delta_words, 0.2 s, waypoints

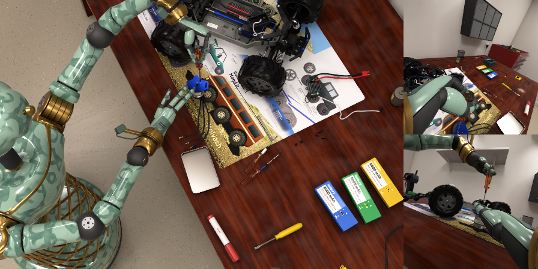R -127 1668 731, 2 69 73, 76 -48 44, 25, tips 46 87 63, 22 120 81, 3 129 85. L -35 1482 772, 0 56 -83, -98 -15 -11, 0, tips 13 -35 103, 15 -42 104, 6 -39 51. Camera 2443, -2 93 36, 100 2 0

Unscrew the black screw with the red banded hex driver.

R right 0 tipaway 0 close 1t500500500i500500500m498499501 L down 1 cw 5t504469481i505525484m500501501
